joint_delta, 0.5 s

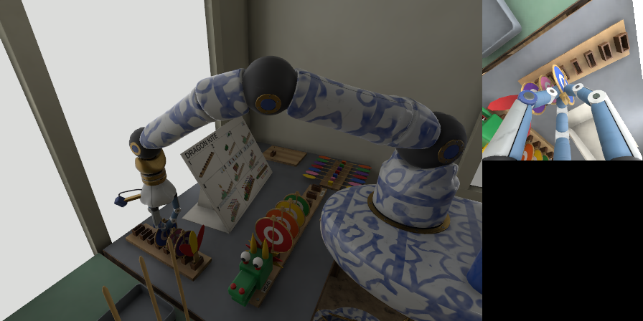R joints -40 64 -29 64 31 59 68, 604 249 112, 1 -1 -100, 51 -86 1, 2, tips 0 -9 146, 10 5 147, -6 2 146. Torso joints 574. Base. Camera 114 580 592, 50 -73 -46, -84 -54 -4

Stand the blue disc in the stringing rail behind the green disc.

R498485496500495514503499t500506496i489494494m510498495
